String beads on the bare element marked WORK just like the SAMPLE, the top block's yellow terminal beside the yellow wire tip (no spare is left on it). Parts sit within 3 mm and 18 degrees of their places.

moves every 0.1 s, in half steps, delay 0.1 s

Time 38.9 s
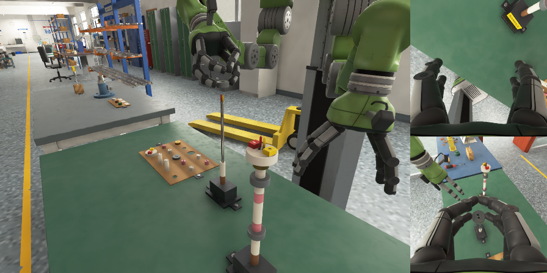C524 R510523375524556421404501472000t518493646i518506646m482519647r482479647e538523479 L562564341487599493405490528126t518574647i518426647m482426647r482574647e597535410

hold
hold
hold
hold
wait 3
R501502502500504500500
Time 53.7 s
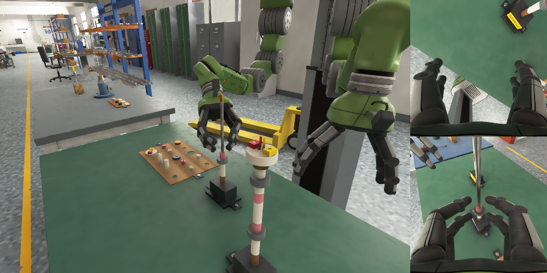C524 R510565381509556418401500489024t518480646i518520647m482520646r482480646e549549492 L562564341487599493405490528126t518574647i518426647m482426647r482574647e597535410

R475500548500528500500
R468506540500534500500
R463510537498534501500
R459514532498534501500
R459516529498534501500
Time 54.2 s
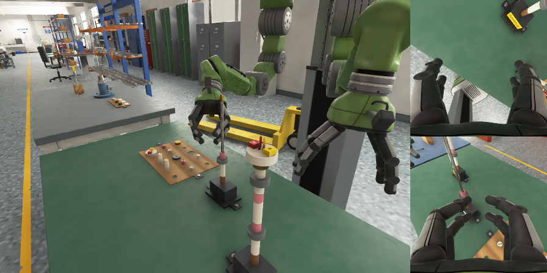C524 R500566394487556418401500515024t518480646i518520647m482520646r482480646e555554502 L562564341487599493405490528126t518574647i518426647m482426647r482574647e597535410

R457514526498534501500
R457516526498536501500
R457516524498536501500
R457518524500536500500
R457518524500534500500
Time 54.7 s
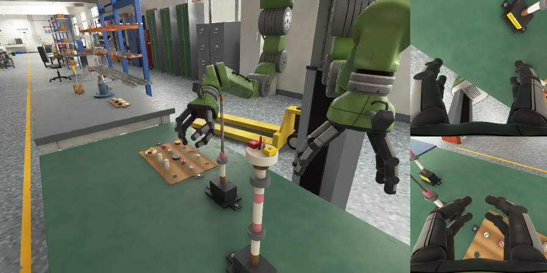C524 R488570401461555426411500546024t518480646i518520647m482520646r482480646e558557505 L562564341487599493405490528126t518574647i518426647m482426647r482574647e597535410

R457518524500534503500
R456518522500536503500
R457518521498536501500
R459520522498536501500
R460524521500536500500
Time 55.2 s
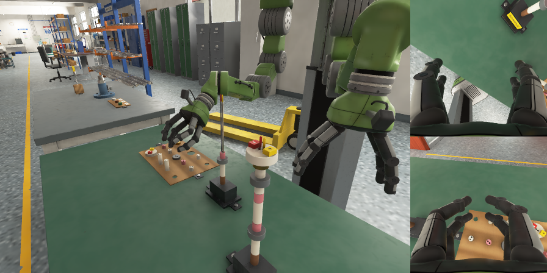C524 R475576407440554441430500572024t518480646i518520647m482520646r482480646e558558504 L562564341487599493405490528126t518574647i518426647m482426647r482574647e597535410

R466528519500534500500
R473532515500530503500
R487528509500518503500
R497518505
R501508504500502500500
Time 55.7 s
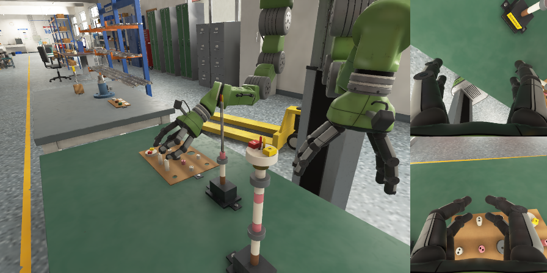C524 R467583411427553457449500586024t518480646i518520647m482520646r482480646e557558501 L562564341487599493405490528126t518574647i518426647m482426647r482574647e597535410

hold
hold
R501508502e499488498
R500516500e500490500
R501524502e500500500
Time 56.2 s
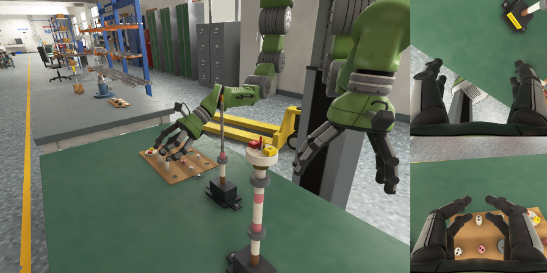C524 R467585411427554458450500587024t518480646i518520647m482520646r482480646e557558501 L562564341487599493405490528126t518574647i518426647m482426647r482574647e597535410

R503530503e500508500
R501524502e500506500
R501518502e499506498 Le499498498
R501512502
R500508503
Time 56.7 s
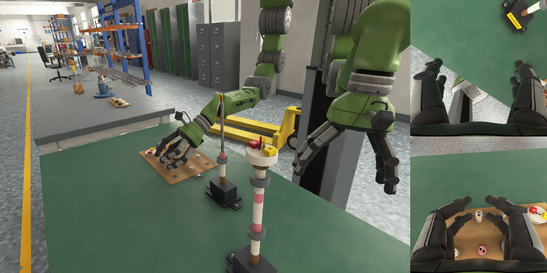C524 R467592411427553458450500587024t518480646i518520647m482520646r482480646e557559501 L562564341487599493405490528126t518574647i518426647m482426647r482574647e597535410

hold
hold
Rt500502500i500497500m500498500r500502500
Rt500504500i500495500m500496500r500504500
Ri500495500r500504500
Rt500504500i500495499m500496500r500504500
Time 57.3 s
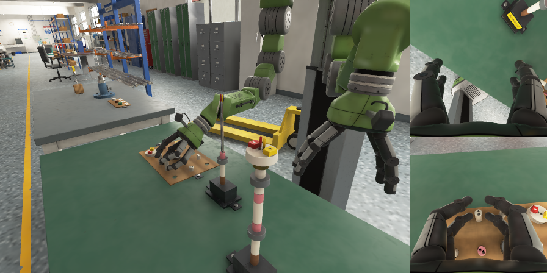C524 R467593411427553458450500587022t518482646i518519647m482519646r482481646e557559501 L562564341487599493405490528126t518574647i518426647m482426647r482574647e597535410

Rt500504500i500495499m500496500r500504500
Ri500495500m500496500r500504500
Rt500504500m500496500r500505500
Rt500504500i500496500m500501500r500500501
Rt500504501i500495500m500501500r500499500
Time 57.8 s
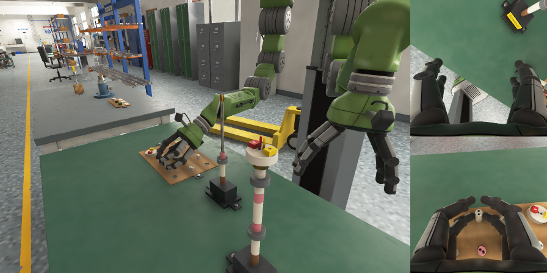C524 R467593411427553458450500587007t518488646i518511647m482514647r482486647e557559501 L562564341487599493405490528126t518574647i518426647m482426647r482574647e597535410

Rt500504500i500495500r500500499
Rt500504500i500496500
Rt500502499i500497499m500495499r500506499
R503496503t500505498i500492496m500490497r500511497
R503486503t500502498i500496497m500494498r500507498
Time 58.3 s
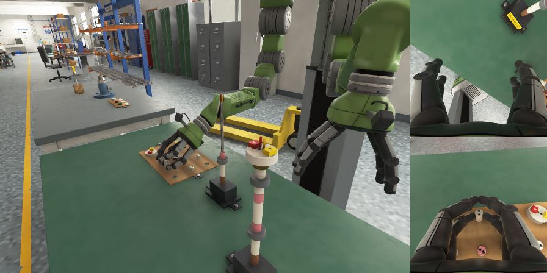C524 R467593411427553458450500587000t518493647i518507647m482514647r482486647e557559501 L562564341487599493405490528126t518574647i518426647m482426647r482574647e597535410

R501472502500498500500
R501452502500490500500t500502499
R504438499500480500500
R509432495500472500500
R515430490500466500500
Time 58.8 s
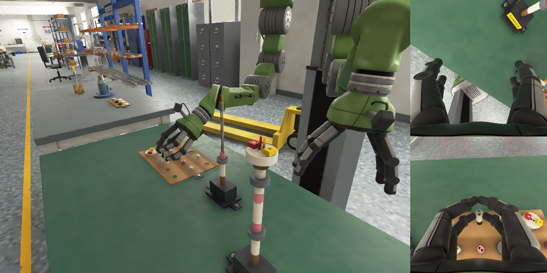C524 R467584411430554452443500582000t518493646i518506646m482514647r482488647e557557502 L562564341487599493405490528126t518574647i518426647m482426647r482574647e597535410

R521434487500464500500i500496499
R526436481499464498500
R527438479499464498500
R529438478500464500500
R530438477500464500500
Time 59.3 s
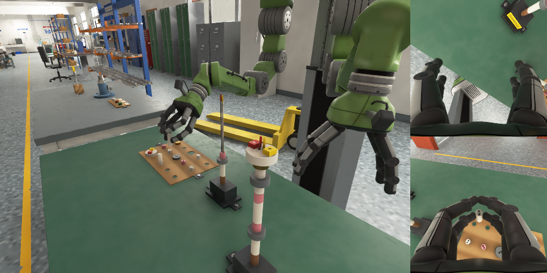C524 R474566405449554433420500560000t518493646i518506646m482514647r482488647e555553504 L562564341487599493405490528126t518574647i518426647m482426647r482574647e597535410

R530440477500462500500
R530440477499462498500
R530440477499464498500
R530438477500464500500
R532440476502464499500
